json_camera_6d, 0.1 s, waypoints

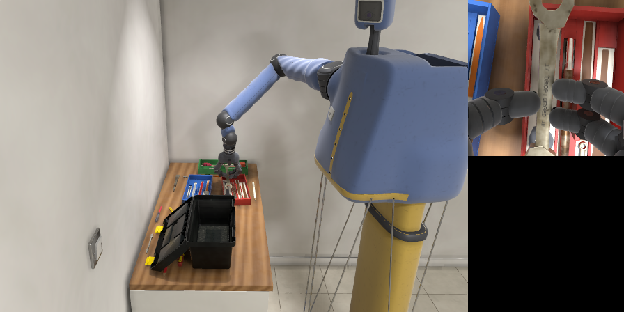R -34 109 2235, -5 76 65, 100 -1 9, 9, tips 0 -17 159, 15 14 160, -15 14 160. Base. Camera 1061, 1 -92 -39
{"arm": {"position": [-0.034, 0.109, 2.235], "rotation": [-0.074, -0.653, 0.753, 0.996, -0.010, 0.089], "gripper": 0.009, "thumb": [0.000, -0.017, 0.159], "index": [0.015, 0.014, 0.160], "middle": [-0.015, 0.014, 0.160]}, "base": [0.000, 0.000, 0.000]}

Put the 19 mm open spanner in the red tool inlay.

{"arm": {"position": [-0.034, 0.120, 2.238], "rotation": [-0.074, -0.653, 0.754, 0.996, -0.010, 0.089], "gripper": 0.000, "thumb": [0.000, -0.002, 0.149], "index": [0.015, 0.002, 0.153], "middle": [-0.015, 0.002, 0.153]}, "base": [0.000, 0.000, -0.001]}
